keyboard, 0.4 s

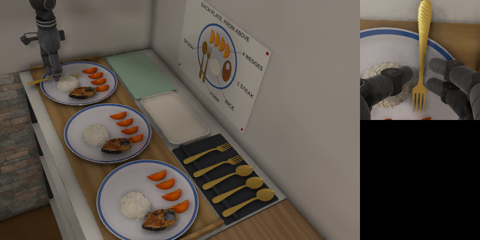R -358 722 1012, 1 100 0, -48 0 88, 19, tips 0 -21 176, 15 20 178, -15 20 178. Base. Camera 771, 8 66 75, 99 -12 0

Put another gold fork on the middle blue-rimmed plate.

> d73 r29 s38 z5 middle 0 1 0 B 0 0 -0.1
